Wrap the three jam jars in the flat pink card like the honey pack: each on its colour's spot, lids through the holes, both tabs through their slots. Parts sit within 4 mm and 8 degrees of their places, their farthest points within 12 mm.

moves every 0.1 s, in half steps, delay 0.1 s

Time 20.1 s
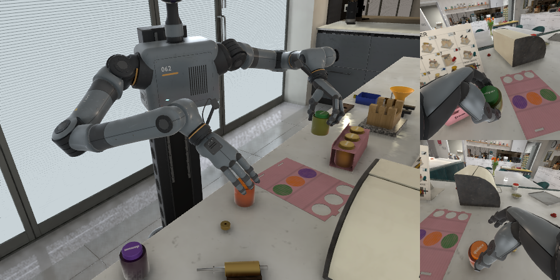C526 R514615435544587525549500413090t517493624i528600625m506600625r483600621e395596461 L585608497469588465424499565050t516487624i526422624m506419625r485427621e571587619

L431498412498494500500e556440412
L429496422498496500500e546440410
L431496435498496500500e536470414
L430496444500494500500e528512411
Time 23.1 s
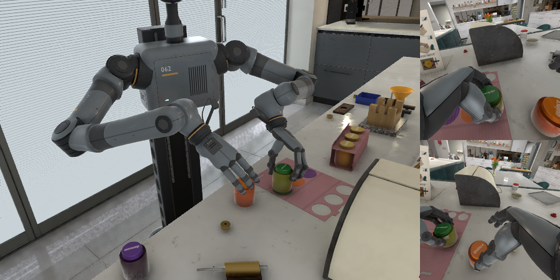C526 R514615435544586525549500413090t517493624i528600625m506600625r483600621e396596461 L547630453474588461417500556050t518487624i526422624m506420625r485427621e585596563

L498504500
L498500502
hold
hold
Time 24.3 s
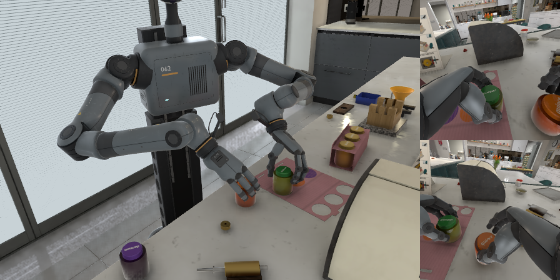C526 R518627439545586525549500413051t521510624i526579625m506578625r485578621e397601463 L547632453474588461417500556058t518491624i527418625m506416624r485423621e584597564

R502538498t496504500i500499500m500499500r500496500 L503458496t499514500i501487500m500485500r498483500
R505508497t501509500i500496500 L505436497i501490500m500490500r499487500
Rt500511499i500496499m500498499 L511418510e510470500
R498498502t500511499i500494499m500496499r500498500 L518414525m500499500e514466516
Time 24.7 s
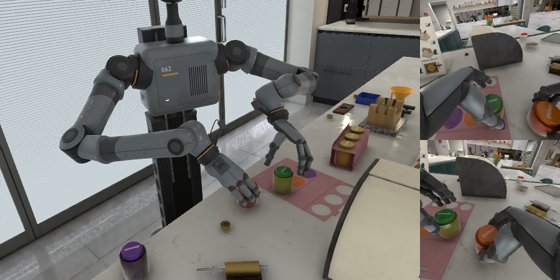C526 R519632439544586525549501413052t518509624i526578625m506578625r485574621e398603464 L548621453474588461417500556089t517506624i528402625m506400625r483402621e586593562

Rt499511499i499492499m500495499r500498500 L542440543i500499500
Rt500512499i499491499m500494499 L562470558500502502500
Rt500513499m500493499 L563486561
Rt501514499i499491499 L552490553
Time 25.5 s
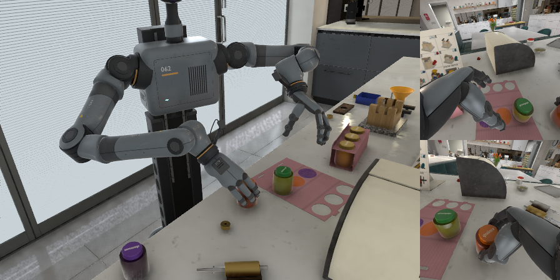C526 R518632439544586525549500413051t516511623i526578625m506578625r485572621e398603464 L565608471472588461418500557090t517507624i528400625m506400625r483401621e588575587

Rt502520498i499488498m500492498
hold
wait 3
L500502500
hold
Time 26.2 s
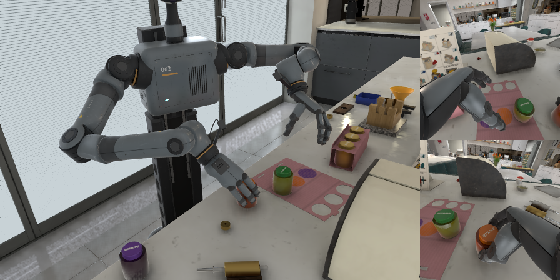C526 R518632439544587525549500413050t517511624i526578625m506578625r485572621e398603464 L565608471472588461418500557090t517507624i528400625m506400625r483401621e588574588

R498498502
hold
L500498502
R500492500 L505498507
R500482500 L514498514
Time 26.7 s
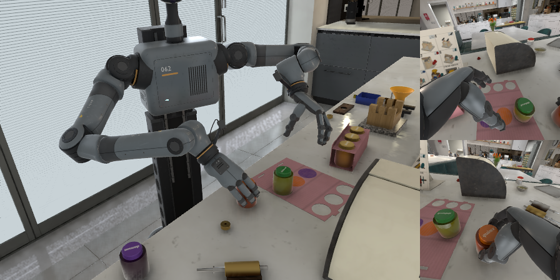C526 R518632439544587525549500413050t517511624i526578625m506578625r485572621e398603464 L566608471472588461418500557090t517507624i528400625m506400625r483401621e588574588

R500462502 L526496526e492474539
R500436502e501492494 L540492541e483464558
R503416505e511470481 L550490552498502502500e474498573
R509400507500498500500e516456472 L563488564e465544580
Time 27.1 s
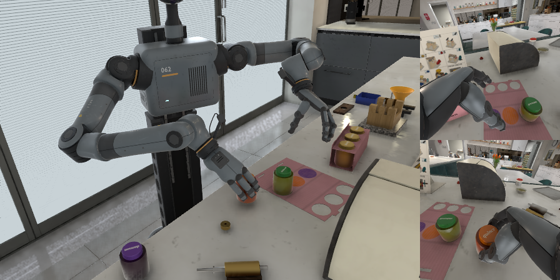C526 R518626439544586525549500413050t516511624i526578625m506578625r485572621e398602463 L571608476472588461418500557090t517507624i528400625m506400625r483401621e586569596

R528412515500496500500 L576490573
R560440532500492500500 L580490573
R584470544500488500500 L572490568500500500500
R594486547500486500500t504520497i499488498 L562492558
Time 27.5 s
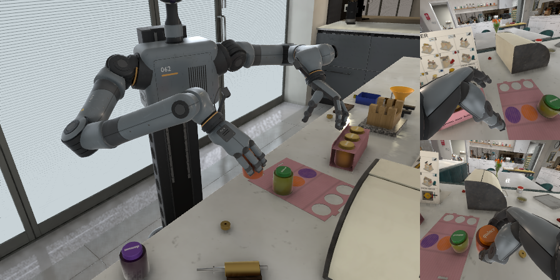C526 R525609443543586526552500414050t516511624i526578625m506578625r485572621e406595458 L585605491471587460419500558090t517507624i528400625m506400625r483401621e577580613

R594494547498488500500e590498496 L545494546
R592496547498488500500 L530496531500500500500
R590500548500488498500 L516496517
R588506546500488498500
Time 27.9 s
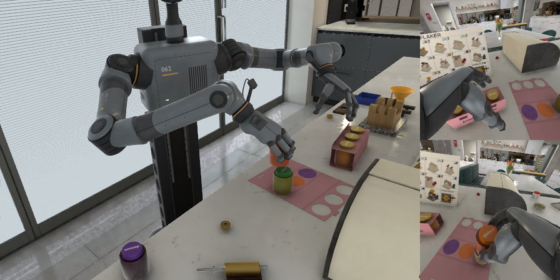C526 R545608454539587530560500420050t517511623i526578625m506578625r485572621e426593456 L596604501471587460419500558090t517507624i528400625m506400625r483401621e571586619

R571526535500490498500
R541554521500494500500e531524519
R515572508
R500572502
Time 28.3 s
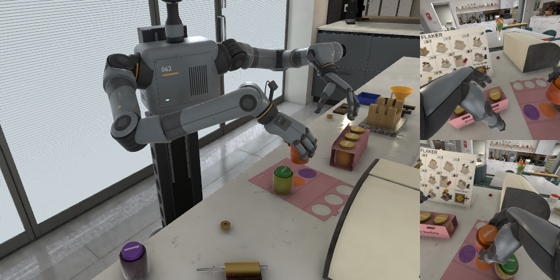C526 R561614462537587533566501425050t517511623i526578625m506578625r485572621e439594460 L597604502471587460419500558090t517507624i528400625m506400625r483401621e571586620

R496558497
R498538500
R498518502
R498504502
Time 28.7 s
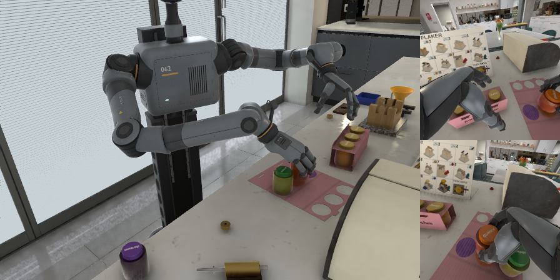C526 R561627462537587533566501425050t517511623i526578625m506578625r485572621e438599462 L597604501471587460419500558090t517507624i528400625m506400625r483401621e571586620

hold
hold
hold
hold
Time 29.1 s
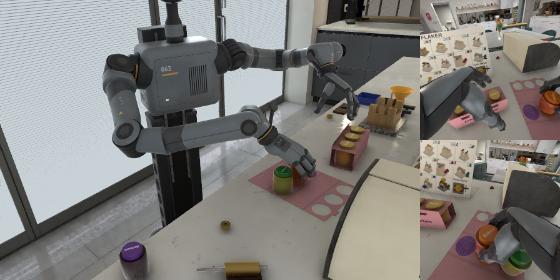C526 R561629462537587533566501425050t517511623i526578625m506578625r485572621e437600462 L597604501471587460419500558090t517507624i528400625m506400625r483401621e571586620

R494498501
R489500504
R487508504
R489512504
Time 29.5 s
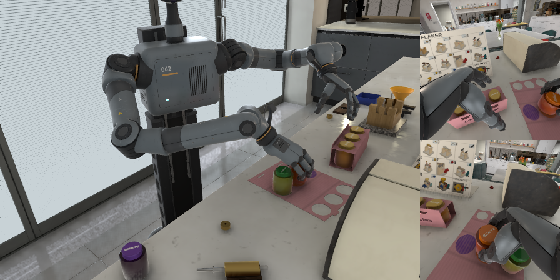C526 R560629462537587533566501425050t517511623i526578625m506578625r485572621e437600462 L597604501471587460419500558090t517507624i528400625m506400625r483401621e571586620

R494512501
R498506500
R498502500
hold
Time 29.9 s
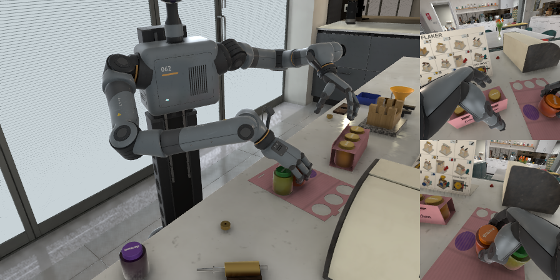C526 R559632462537587533566500425050t517511623i526578625m506578625r485572621e435602462 L597604502471587460419500558090t517507624i528400625m506400625r483401621e571586620

hold
R500502502t502515499i499491499m500494499
Rt500505500i500497500m500498500
Rt500499500i500501500m500501500r500501500
Rt500499500i500501500m500501500r500502500
Rt500498500i500501500m500502500r500503500
Rt500498500i500502500m500502500r500503500
Rt500495500i501506500m500507500r499507500
Rt500491500i501511500m500512500r499515500
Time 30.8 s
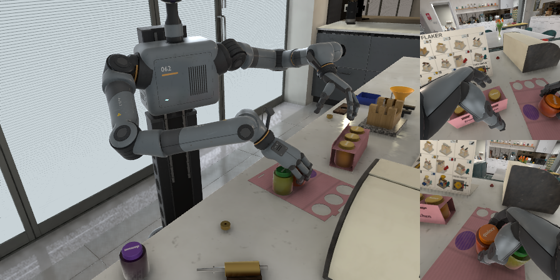C526 R559632463537587533566501425057t517508623i527581625m506581625r485575621e435602462 L597604502471587460419500558090t517507624i528400625m506400625r483401621e571586620

Rt500488500i501515500m500515500r498520500
Rt500489500i501512500m500513500r498518500
Rt500494500i501508500
Ri500503500
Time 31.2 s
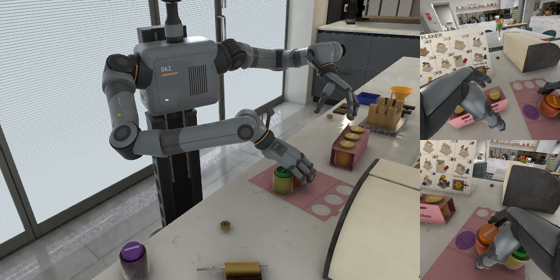C526 R559632463537587533566501425087t517494624i528598625m506598625r483598622e435602462 L597604502471587460419500558090t517507624i528400625m506400625r483401621e571586620

hold
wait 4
R498490500
R498476500
R500452500e505488495
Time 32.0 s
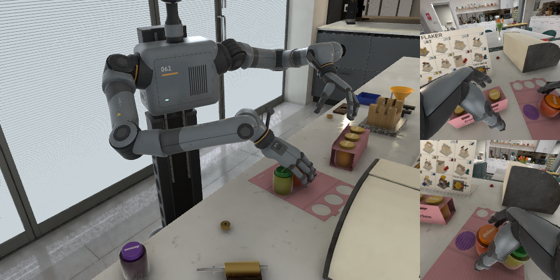C526 R558631463537587533566501425090t517493624i528600625m506600625r483600621e435601462 L597604502471587460419500558090t517507624i528400625m506400625r483401621e571586620

R498432500
R489418492500502500500
R473418480500506500500
R447442463500510498500
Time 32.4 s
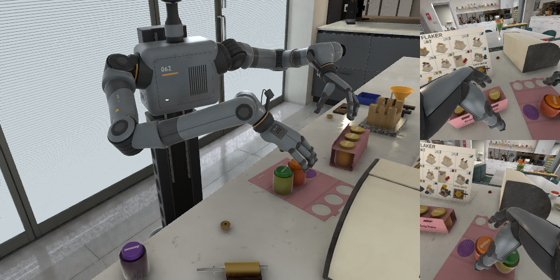C526 R557616461538587533565500424090t517493624i528600625m506600625r483600621e436597460 L597604502471587460419500558090t517507624i528400625m506400625r483401621e571586620

R427470448500514498500e435502490
R416490440500516500500
R415494438500516500500
R416496440500516500500
